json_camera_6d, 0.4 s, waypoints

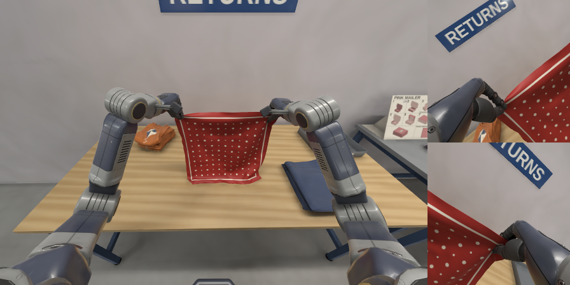R 223 -92 569, -3 39 92, 4 -92 39, 0, tips 17 45 125, 26 52 126, 6 46 125, -10 43 56, -22 41 51. L -133 -105 560, 17 40 90, -18 91 -37, 0, tips 13 -42 124, 23 -43 123, 9 -54 127, -10 -43 56, -22 -42 51. Base. Head 0 40. Camera 1464, 0 -76 -65
{"right": {"position": [0.223, -0.092, 0.569], "rotation": [-0.999, -0.048, -0.010, 0.041, -0.920, 0.389], "gripper": 0.000, "thumb": [0.017, 0.045, 0.125], "index": [0.026, 0.052, 0.126], "middle": [0.006, 0.046, 0.125], "ring": [-0.010, 0.043, 0.056], "little": [-0.022, 0.041, 0.051]}, "left": {"position": [-0.133, -0.105, 0.560], "rotation": [0.969, 0.104, -0.224, -0.184, 0.910, -0.372], "gripper": 0.000, "thumb": [0.013, -0.042, 0.124], "index": [0.023, -0.043, 0.123], "middle": [0.009, -0.054, 0.127], "ring": [-0.010, -0.043, 0.056], "little": [-0.022, -0.042, 0.051]}, "base": [0.000, 0.000, 0.000], "head": [-0.001, 0.701]}

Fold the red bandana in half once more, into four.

{"right": {"position": [0.223, -0.090, 0.529], "rotation": [-0.997, -0.071, 0.016, 0.072, -0.913, 0.402], "gripper": 0.000, "thumb": [0.021, 0.087, 0.100], "index": [0.016, 0.027, 0.114], "middle": [0.003, 0.028, 0.112], "ring": [-0.010, 0.043, 0.056], "little": [-0.021, 0.041, 0.051]}, "left": {"position": [-0.133, -0.104, 0.519], "rotation": [0.969, 0.104, -0.222, -0.185, 0.904, -0.385], "gripper": 0.000, "thumb": [0.017, -0.062, 0.116], "index": [0.020, -0.038, 0.121], "middle": [0.006, -0.041, 0.120], "ring": [-0.010, -0.043, 0.056], "little": [-0.022, -0.042, 0.050]}, "base": [0.000, 0.000, 0.000], "head": [-0.001, 0.701]}
